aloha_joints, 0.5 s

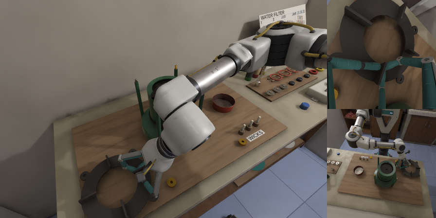R joints 86 5 -96 104 -125 64 -71, 434 266 828, 31 44 -84, 95 -11 29, 0, tips 0 -8 164, 3 4 166, -5 5 166. Torso joints 302. Camera 182 271 1322, 65 -32 -69, -48 -88 -5
[1.505, 0.089, -1.667, 1.811, -2.176, 1.113, -1.245, 0.00, 0.000, -0.008, 0.164, 0.003, 0.004, 0.166, -0.005, 0.005, 0.166, 0.302]

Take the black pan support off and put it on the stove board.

[1.469, 0.089, -1.695, 1.801, -2.224, 1.087, -1.233, 0.17, 0.000, 0.013, 0.149, -0.023, -0.013, 0.143, 0.020, -0.012, 0.145, 0.302]
